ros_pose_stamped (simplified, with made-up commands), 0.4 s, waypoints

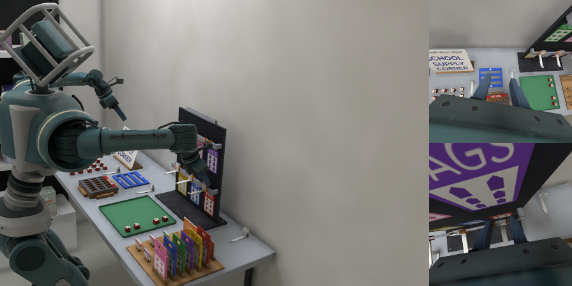R 581 -138 173, 51 -1 -86, -1 -100 0, 37. L 441 326 325, 55 -15 -82, -26 -97 0, 40. Base. Camera -289 -1354 866, 56 76 -34, 82 -57 7
right_pose: {position: {x: 0.5811, y: -0.1377, z: 0.1728}, orientation: {x: 0.964, y: -0.006, z: 0.266, w: 0.003}}
right_gripper: {position: 0.0367}
left_pose: {position: {x: 0.4407, y: 0.3255, z: 0.3249}, orientation: {x: 0.946, y: -0.125, z: 0.296, w: 0.038}}
left_gripper: {position: 0.0398}
base: {forward: 0.0000, left: 0.0000, turn_left: 0.000}

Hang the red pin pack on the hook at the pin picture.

right_pose: {position: {x: 0.5760, y: -0.1382, z: 0.1793}, orientation: {x: 0.964, y: -0.006, z: 0.266, w: 0.003}}
right_gripper: {position: 0.0396}
base: {forward: 0.0001, left: 0.0000, turn_left: 0.000}
